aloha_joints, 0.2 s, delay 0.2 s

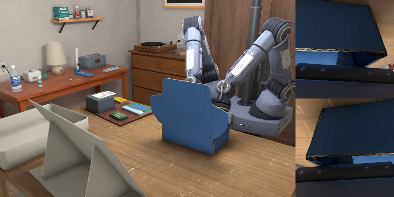R joints -27 40 -11 109 -79 25 85, 544 -102 23, 55 -6 -83, 1 100 -7, 0. L joints -28 40 -8 109 -80 31 92, 536 92 29, 56 12 -82, -10 99 8, 0. Torso joints 462. Base. Camera 1479 532 570, -72 -61 -33, -64 77 -1
[-0.488, 0.696, -0.131, 1.900, -1.393, 0.546, 1.610, 0.00, -0.471, 0.695, -0.191, 1.895, -1.374, 0.429, 1.488, 0.00, 0.462, 0.000, 0.000, 0.000]

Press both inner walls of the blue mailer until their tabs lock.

[-0.486, 0.684, -0.148, 1.913, -1.419, 0.542, 1.628, 0.00, -0.499, 0.722, -0.250, 1.909, -1.508, 0.395, 1.626, 0.00, 0.462, 0.000, 0.000, 0.000]
